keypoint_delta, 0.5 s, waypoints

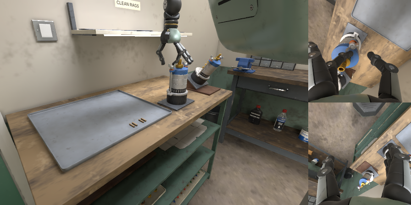R 394 -19 609, 0 100 0, -100 0 -1, 126, tips 0 -75 145, 23 74 147, 0 74 147, -23 74 147. L 73 118 752, -1 100 0, -95 0 32, 35, tips 0 29 145, 23 -100 131, 0 -24 146, -23 -102 129. Base. Camera 343, 1 40 92, 100 -2 0

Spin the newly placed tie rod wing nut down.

R500500499 L487501468494499502504499499t500500500i500498498m500495501r500500500 B500500500
